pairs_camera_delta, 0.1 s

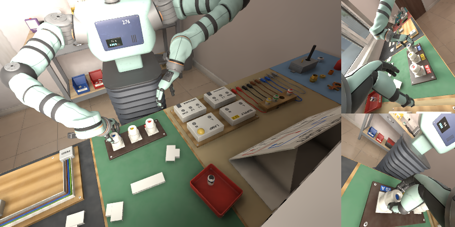R -226 91 695, 9 72 69, 8 -69 72, 29, tips 12 18 104, 18 58 105, 3 59 105. L -16 -57 691, 9 72 68, 59 -59 55, 70, tips 13 2 105, 18 -81 105, 3 -80 106. Base. Camera 584, -9 -72 -69

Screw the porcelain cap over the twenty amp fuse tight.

R: position x=-1 y=-1 z=+0 rotation rx=+2.5 ry=+18.7 rz=+17.6 grip=-15 thumb thumb_x=+3 thumb_y=+20 thumb_z=-5 index index_x=-1 index_y=-13 index_z=-3 middle middle_x=+0 middle_y=-7 middle_z=-2 | L: position x=+0 y=+0 z=+0 grip=-1 thumb thumb_x=+0 thumb_y=-1 thumb_z=+0 index index_x=+0 index_y=+0 index_z=+0 middle middle_x=+0 middle_y=+0 middle_z=+0 | base forward=+0 left=+0 turn_left=+0.0
